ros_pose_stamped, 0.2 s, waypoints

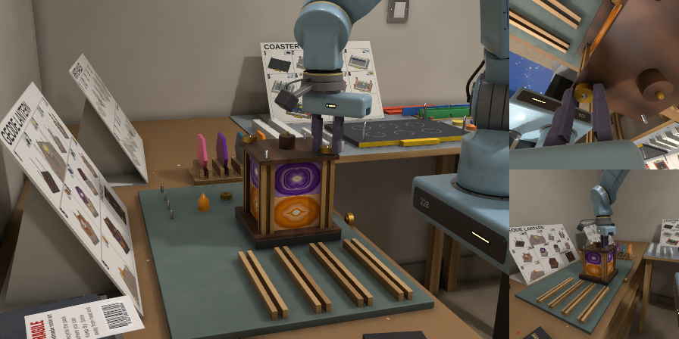R 464 65 179, 0 0 -100, 70 -71 0, 22. Base. Camera 806 905 406, -25 -92 -29, -97 26 0
pose: {position: {x: 0.4640, y: 0.0650, z: 0.1787}, orientation: {x: -0.925, y: -0.379, z: 0.002, w: 0.001}}
gripper: {position: 0.0222}
base: {forward: 0.0000, left: 0.0000, turn_left: 0.000}

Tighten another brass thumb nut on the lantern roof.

pose: {position: {x: 0.4625, y: 0.0633, z: 0.1777}, orientation: {x: -0.953, y: -0.302, z: 0.002, w: 0.001}}
gripper: {position: 0.0000}
base: {forward: 0.0000, left: 0.0001, turn_left: 0.000}
